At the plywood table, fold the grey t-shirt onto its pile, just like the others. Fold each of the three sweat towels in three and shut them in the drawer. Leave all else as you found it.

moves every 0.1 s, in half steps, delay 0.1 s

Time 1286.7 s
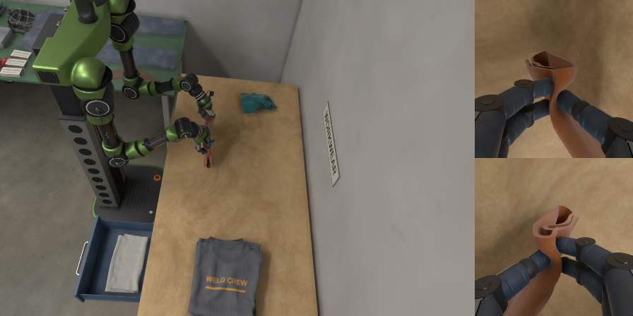C555 R488854511521598500420517443003t500490645i512509645m488510646e388838487 L488854564521598500580483442002t500511645i512492646m488493646e389838597

B444454502
B444453502
B445453502
B446455501
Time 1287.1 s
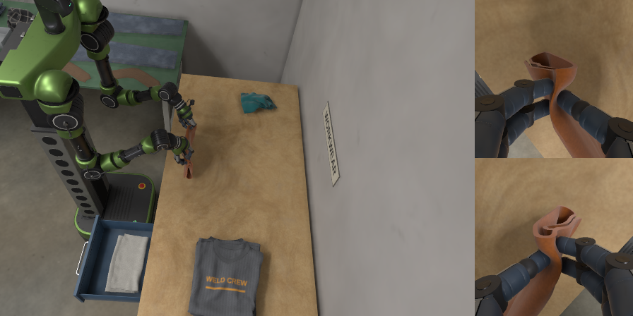C555 R464854492521598500420517443003t500490645i512509645m488510646e365838468 L464854545521598500580483443002t500511645i512492646m488493646e366838578

B448457502
B452460502
B456463502
B461467501
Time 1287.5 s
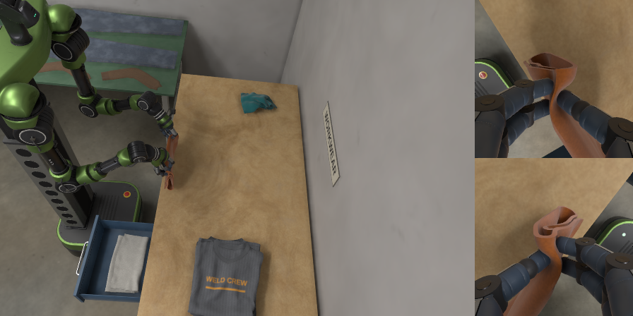C555 R443854475521598500420517442003t500490645i512509645m488510646e343838451 L443854528521598501580483443002t500511645i512492646m488493646e344838560

B466472501
B473477501
L501500504 B479483500
B486488500
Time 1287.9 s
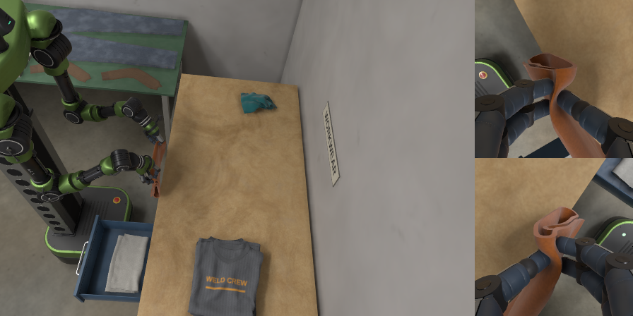C555 R429854465521598501420517442003t500490645i512509645m488509646e329838439 L429854518521598501581483443002t500511645i512492646m488493646e329838549

B493494500
B498495500
B498490500
B496480500
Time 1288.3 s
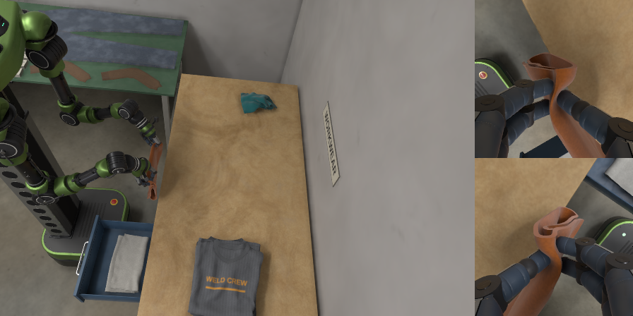C555 R427854462521598500420517442003t500490645i512509645m488509646e325838435 L427854515521598500581483443002t500511645i512492646m488493646e325838545

B493469500
B490459500
B488451500
B487444500
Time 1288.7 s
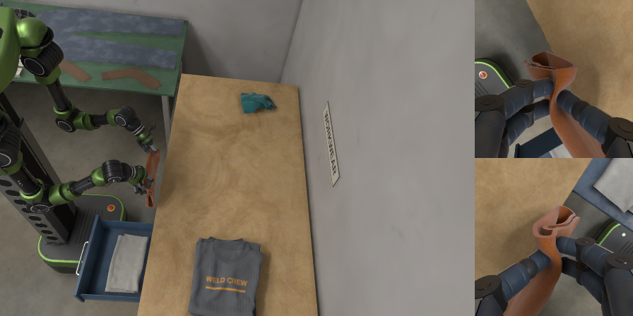C555 R424854449521598500420517442003t500490645i512509645m488509646e322838423 L423854502521598500581483443002t500511645i512492646m488493646e322838533

B486439500
B485435500
B484432499
B484430499
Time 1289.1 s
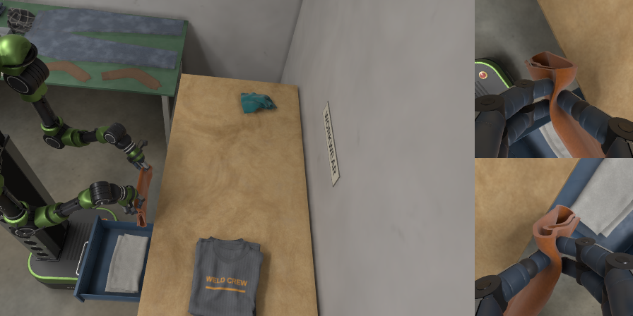C555 R418854423521598500420517442003t500490645i512509645m488509646e316838399 L417854476521598500581483443002t500511645i512492646m488493646e316838509

B484431500
B484433500
B485436500
B487441500
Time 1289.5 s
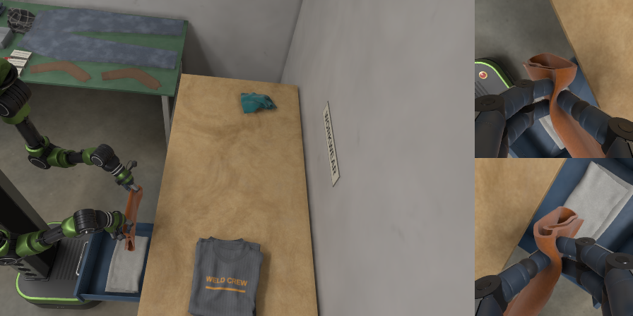C555 R410854393521598500420517442003t500490645i512509645m488509646e309838370 L410854446521598501581483443002t500511645i512492646m488493646e309838480

B488448500
B490456499
B492464499
B494474500
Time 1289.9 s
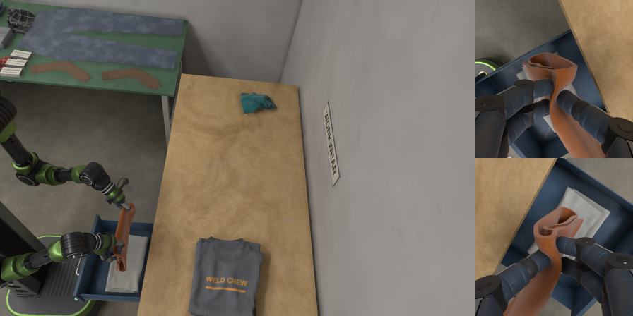C555 R405854372521598501420517442003t500490645i512509645m488509646e303838348 L405854425521598501580483443002t500511645i512492646m488493646e304838458

B496484500
hold
hold
hold
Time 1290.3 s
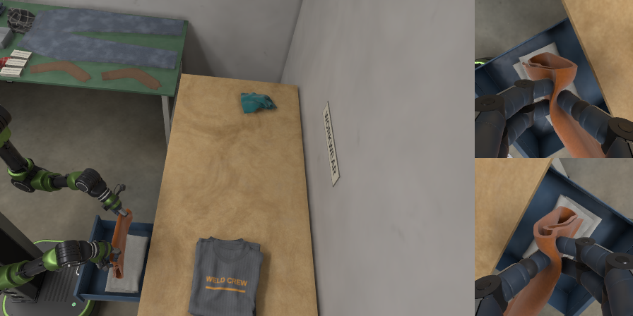C555 R404854367521598500420517442003t500490645i512509645m488509646e302838340 L404854420521598501580483443002t500511645i512492646m488493646e302838450

hold
hold
hold
hold
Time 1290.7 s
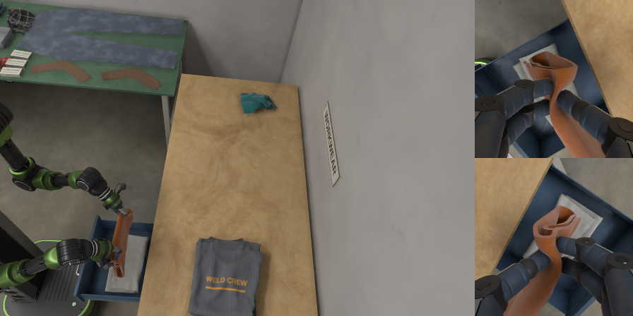C555 R404854367521598500420517442003t500490645i512509645m488509646e302838340 L404854420521598500580483443002t500511645i512492646m488493646e302838450

hold
hold
hold
hold
